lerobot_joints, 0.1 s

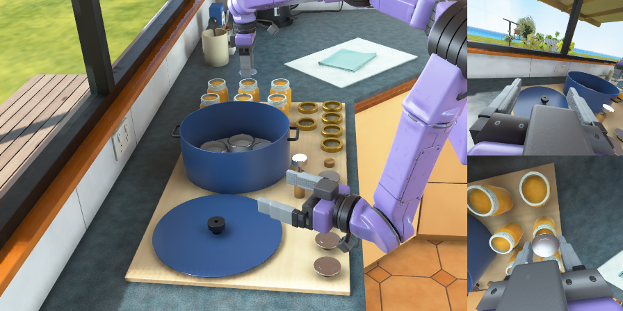R joints 104 54 67 62 -46 -102 42, 594 -460 147, 0 0 -100, -9 -100 0, 54. L joints 147 30 -23 131 -95 93 -26, 495 289 210, 86 -50 0, -50 -86 0, 94. Torso joints 829. Base. Camera 481 1163 817, 9 -85 -51, -100 -7 -6
{"right_j1.pos": 104.4, "right_j2.pos": 53.9, "right_j3.pos": 67.2, "right_j4.pos": 61.8, "right_j5.pos": -45.6, "right_j6.pos": -101.8, "right_j7.pos": 42.2, "right_grip.pos": 57, "left_j1.pos": 146.9, "left_j2.pos": 30.2, "left_j3.pos": -22.6, "left_j4.pos": 130.9, "left_j5.pos": -94.5, "left_j6.pos": 92.9, "left_j7.pos": -25.8, "left_grip.pos": 100, "t1.pos": 829.3, "forward.pos": 0.0, "left.pos": 0.0, "turn_left.pos": 0.0}

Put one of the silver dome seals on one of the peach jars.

{"right_j1.pos": 104.2, "right_j2.pos": 53.8, "right_j3.pos": 67.2, "right_j4.pos": 61.7, "right_j5.pos": -45.8, "right_j6.pos": -101.6, "right_j7.pos": 42.0, "right_grip.pos": 45, "left_j1.pos": 146.9, "left_j2.pos": 30.2, "left_j3.pos": -22.6, "left_j4.pos": 130.8, "left_j5.pos": -94.5, "left_j6.pos": 92.9, "left_j7.pos": -25.8, "left_grip.pos": 100, "t1.pos": 829.3, "forward.pos": 0.0, "left.pos": 0.0, "turn_left.pos": 0.0}
